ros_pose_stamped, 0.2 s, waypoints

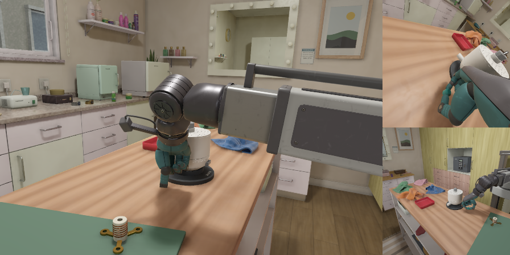R 639 -54 22, -3 11 -99, 42 -90 -12, 0, tips 18 35 104, 18 60 105, 7 32 73, -8 29 66, -17 31 58. Base. Camera 368 434 284, 39 -90 -22, -92 -40 3
pose: {position: {x: 0.6390, y: -0.0539, z: 0.0218}, orientation: {x: -0.975, y: -0.216, z: 0.003, w: 0.059}}
gripper: {position: 0.0000}
thumb: {thumb_x: 0.0176, thumb_y: 0.0346, thumb_z: 0.1040}
index: {index_x: 0.0184, index_y: 0.0604, index_z: 0.1051}
middle: {middle_x: 0.0070, middle_y: 0.0323, middle_z: 0.0727}
ring: {ring_x: -0.0082, ring_y: 0.0293, ring_z: 0.0656}
little: {little_x: -0.0173, little_y: 0.0309, little_z: 0.0578}
base: {forward: 0.0000, left: 0.0000, turn_left: 0.000}

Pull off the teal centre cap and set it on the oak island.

pose: {position: {x: 0.6392, y: -0.0541, z: 0.0170}, orientation: {x: -0.974, y: -0.218, z: 0.003, w: 0.060}}
gripper: {position: 0.0005}
thumb: {thumb_x: 0.0173, thumb_y: 0.0374, thumb_z: 0.1015}
index: {index_x: 0.0194, index_y: 0.0543, index_z: 0.1020}
middle: {middle_x: 0.0070, middle_y: 0.0324, middle_z: 0.0735}
ring: {ring_x: -0.0086, ring_y: 0.0297, ring_z: 0.0641}
little: {little_x: -0.0162, little_y: 0.0309, little_z: 0.0597}
base: {forward: 0.0000, left: 0.0001, turn_left: 0.000}
